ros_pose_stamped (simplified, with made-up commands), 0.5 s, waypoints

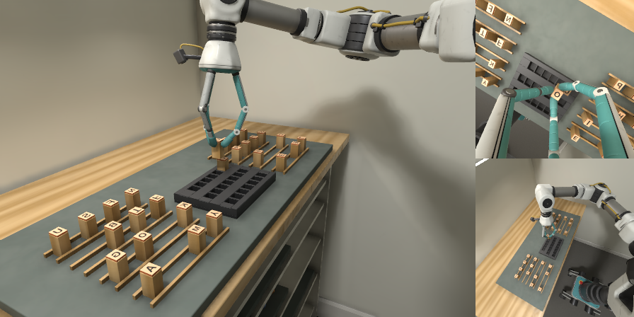R 521 -188 114, 0 16 -99, 1 -99 -16, 15, tips 0 -9 198, 15 7 199, -14 6 199. Base. Camera 154 386 339, 45 -82 -36, -88 -48 -1
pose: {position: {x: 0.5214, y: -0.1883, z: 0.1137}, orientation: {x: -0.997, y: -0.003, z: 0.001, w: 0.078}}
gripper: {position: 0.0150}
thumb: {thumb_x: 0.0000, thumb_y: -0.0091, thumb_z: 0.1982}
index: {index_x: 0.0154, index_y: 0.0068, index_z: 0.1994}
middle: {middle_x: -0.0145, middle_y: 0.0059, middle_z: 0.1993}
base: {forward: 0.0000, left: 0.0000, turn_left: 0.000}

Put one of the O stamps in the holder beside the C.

pose: {position: {x: 0.5221, y: -0.1862, z: 0.1121}, orientation: {x: -0.997, y: -0.003, z: 0.000, w: 0.081}}
gripper: {position: 0.0002}
thumb: {thumb_x: 0.0000, thumb_y: -0.0085, thumb_z: 0.1980}
index: {index_x: 0.0084, index_y: 0.0051, index_z: 0.1974}
middle: {middle_x: -0.0080, middle_y: 0.0047, middle_z: 0.1974}
